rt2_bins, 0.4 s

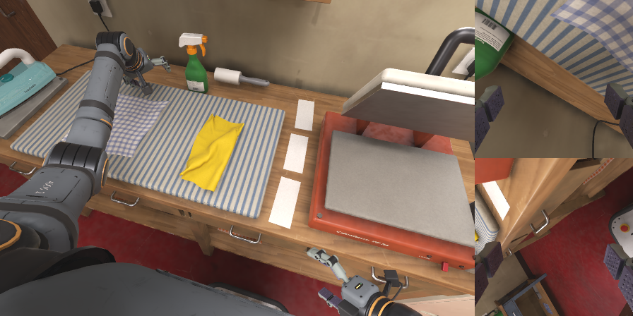R 264 -131 816, 40 61 -69, -52 -46 -72, 106. L 691 488 920, 56 11 -82, -57 77 -29, 106. Camera 121 21 1439, 54 16 -83, 29 -96 0

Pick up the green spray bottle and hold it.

0 128 128 128 128 128 128 0 147 90 139 158 135 27 1
